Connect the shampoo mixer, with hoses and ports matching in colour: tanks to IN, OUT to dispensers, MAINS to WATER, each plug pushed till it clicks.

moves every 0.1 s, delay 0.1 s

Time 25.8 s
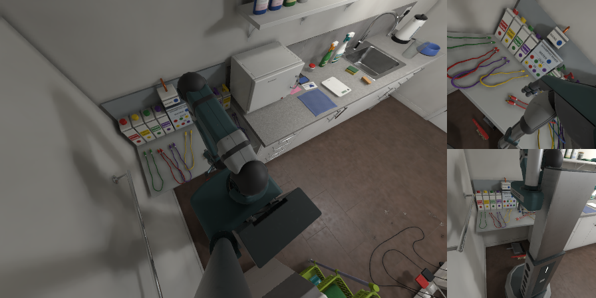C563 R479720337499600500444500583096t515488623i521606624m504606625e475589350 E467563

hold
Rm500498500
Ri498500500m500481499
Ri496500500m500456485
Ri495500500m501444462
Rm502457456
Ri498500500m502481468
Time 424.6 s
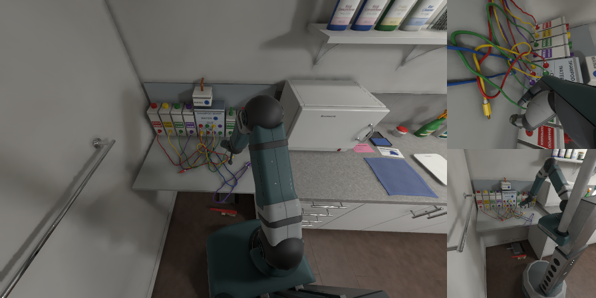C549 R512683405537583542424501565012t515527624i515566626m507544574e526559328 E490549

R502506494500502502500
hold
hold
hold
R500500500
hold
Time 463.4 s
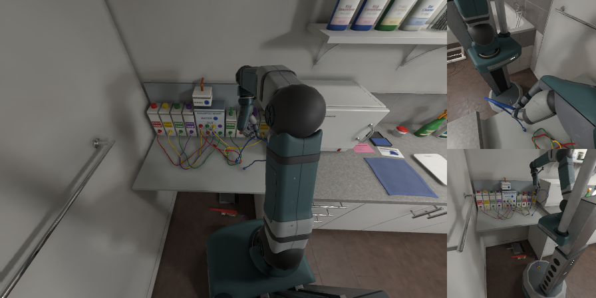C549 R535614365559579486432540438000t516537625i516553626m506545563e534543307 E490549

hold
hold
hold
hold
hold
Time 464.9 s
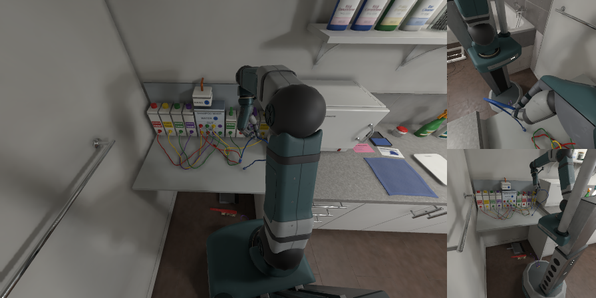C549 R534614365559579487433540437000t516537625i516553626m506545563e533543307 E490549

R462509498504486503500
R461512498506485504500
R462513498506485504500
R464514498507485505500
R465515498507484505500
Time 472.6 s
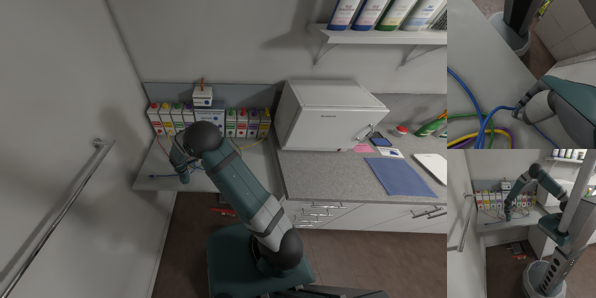C549 R447697366491575565501565424000t516538624i516555626m506544566e488570316 E490549

Rm500500502
Rt499497500i499503500m500500502
Ri500499500m500499503
Rm500500502
Rt500501500m500500502
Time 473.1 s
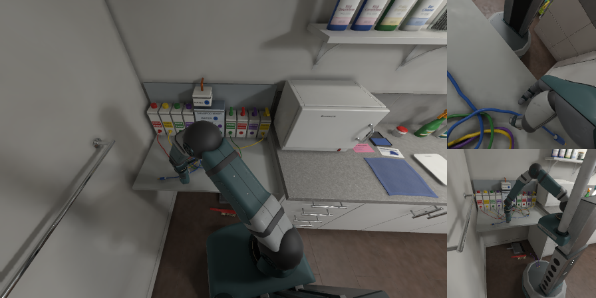C549 R447697366491575565501565424016t515525624i515569625m506543572e488570316 E490549

R500498499m500501502
R500493497
R501486495500499500500
R501478492
R502470489500498500500
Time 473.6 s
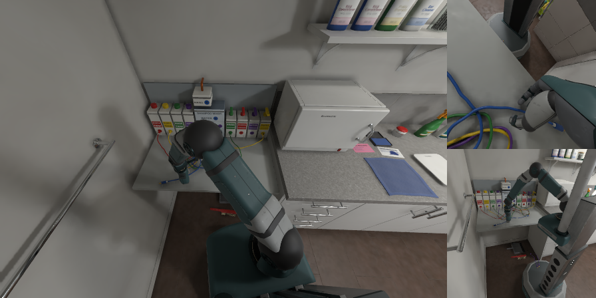C549 R447694365490575565501565424015t515526624i516568625m507544574e489567314 E490549

R502461486500498500500
R503458484500498500500
R503458484500498500500
R502465487
R501474491500499500500
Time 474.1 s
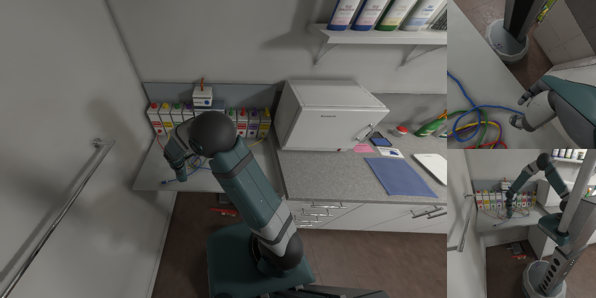C549 R448675358488575565504566425015t515526624i516568625m507544574e497554305 E490549

R501485495
hold
hold
R500500500
hold
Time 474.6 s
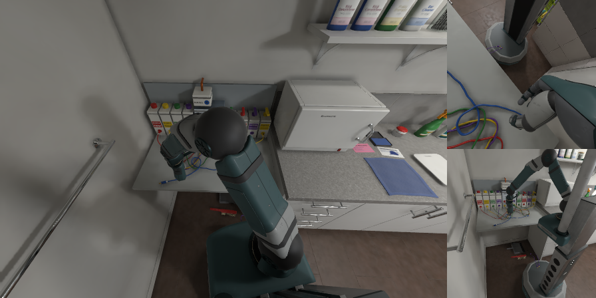C549 R449668355487575565504566425015t515526624i516568625m507544574e500550301 E490549

hold
hold
R504496502i499501500
R511492504500502500500t501506499i501495499m500500499
R525490508500506500500t500502500i500498500m499500500
R537491513500510501500t501508498i501492498m500500499
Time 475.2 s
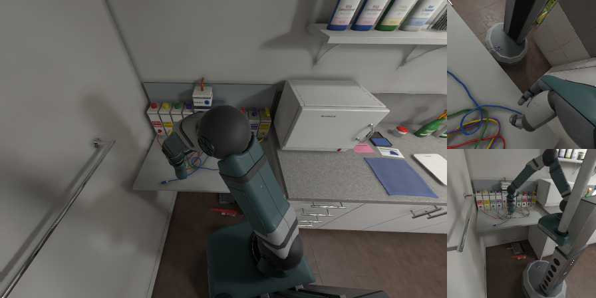C549 R452666356488575565503566425012t515528624i516566625m507544574e502549300 E490549

R544493516501512501500t500498501i499501501m500500501
R546495516501512501500t500507499i500494499m500500499
R546496516501512501500t499497501i499504501m500500501
R545497517501513501500t500497501i500502501
R546498517501514501500t500495501
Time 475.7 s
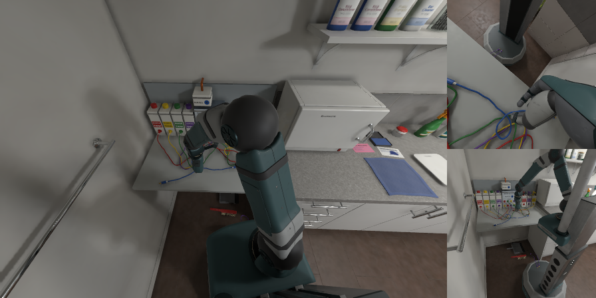C549 R474663365501574567486567427007t515531624i515564625m506544574e513544300 E490549

R546499517501514501500
R546500517501514501500
R547500517502514501500
R547500517502514501500
R547501517501514501500
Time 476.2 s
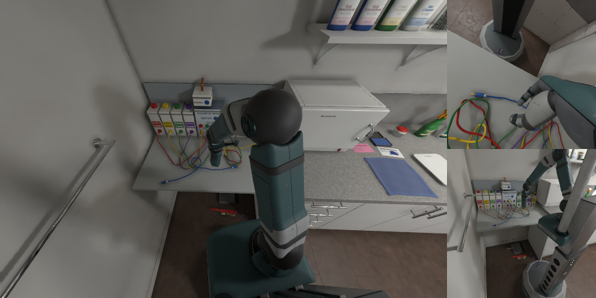C549 R498662373516572567467568435012t515528625i516566626m506544575e522542302 E490549

R546502517501514501500
R546503518502514501500
R546504517502514501500
R543504515501512500500
R531504511500508500500
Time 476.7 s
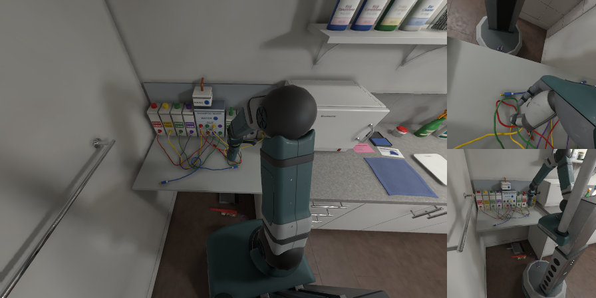C549 R522664382531571563451569447012t515527625i516566626m506544575e529543306 E490549

R517504506500505500500
R507503502
hold
hold
hold
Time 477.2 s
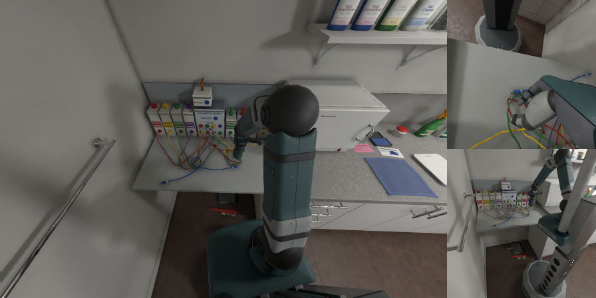C549 R528665384535571561448569450012t515527625i516566626m506544575e532544309 E490549

hold
R495497502502501501500t500506500i500494500
R489496503505504502500
R481500505511510506500t500506500i500493500
R475507506516516510500t500505500i500495500
R473511507518520514500t500506498i501492498m500500499
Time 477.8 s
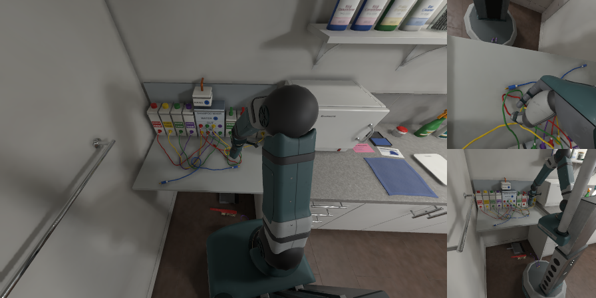C549 R523665386538566565440571463003t515533625i516560626m506544575e531543308 E490549

R473513506518520517500t500502500i500498500
R474514506517519519500
R474515506517518521500
R474515507516517522500i500501500
R475516507514516524500
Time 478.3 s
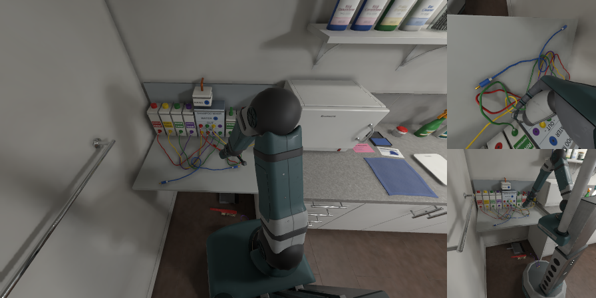C549 R511672390541559570414551508000t515536625i516557626m506544574e526546312 E490549

R476516507513515525500
R477518507513514526500
R477520508513512527500
R478522510511510526500
R483520510508506519500
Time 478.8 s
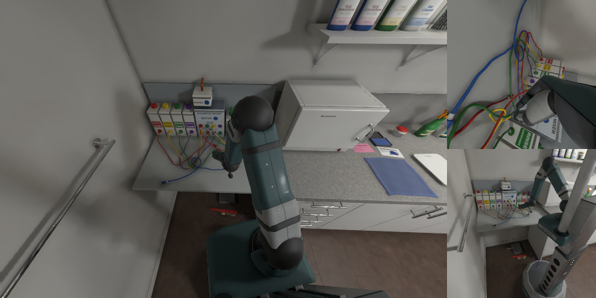C549 R499680394532560573407504537000t515536625i516557626m506544574e519557324 E490549

R489517508504503511500
R494510504
R497504501501500501500
hold
hold
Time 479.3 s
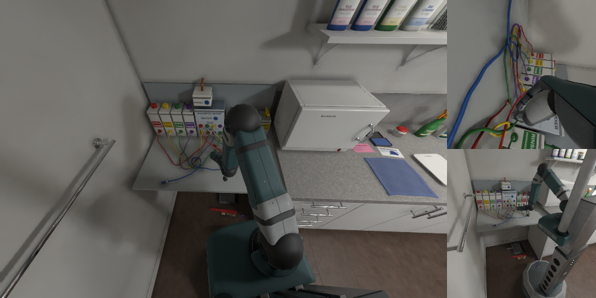C549 R495686397527560575410489541000t515536625i516557626m506544574e514568332 E490549

hold
R502503503
R503507507500501500500
R505513511500502500500
R506516514500502500500
R507516515500502500500
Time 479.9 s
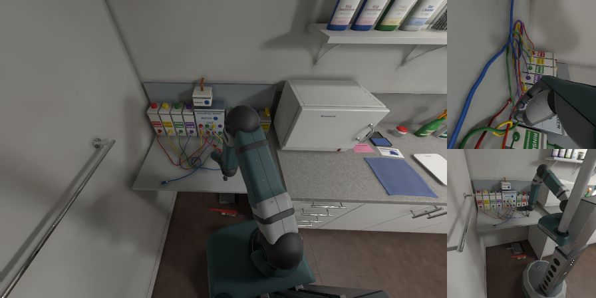C549 R496690400528560575410489543000t515536625i516557626m506544574e515573335 E490549

R507515515500502500500
R507515515500502500500
R507515515500502500500
R508512515500502500500
R507508514500502500500
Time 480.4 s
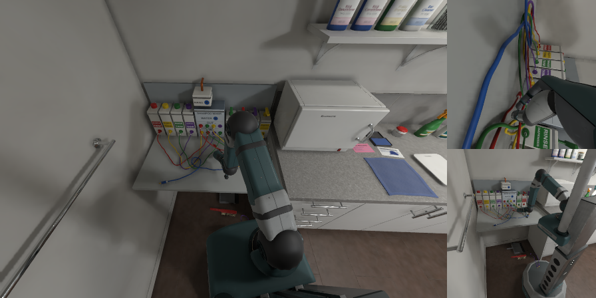C549 R499697408531560573412489546000t515536625i516557626m506544574e516579340 E490549

R504506508
R501507502
R498505495
R494503490500499500500
R490503483499497500500
